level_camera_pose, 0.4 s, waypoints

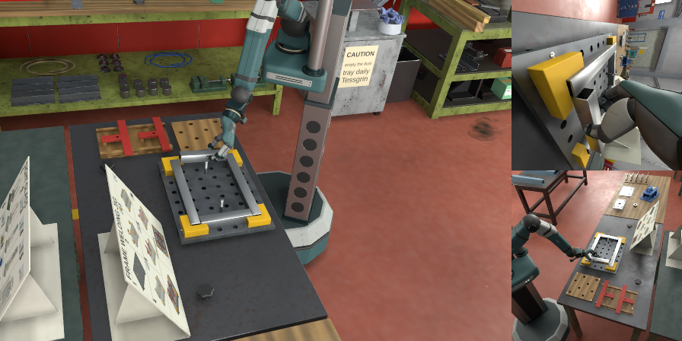R -51 1117 1505, -68 70 -20, 31 3 -95, 24, tips 15 28 124, 23 68 125, 6 67 125. Base. Camera 1196, 6 61 79, 100 -10 0
R487779626432570480531503405024t500500500i500500500m500500500 B500500500

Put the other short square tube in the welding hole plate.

R488781627434573483531506405010t502525491i499487496m500487495
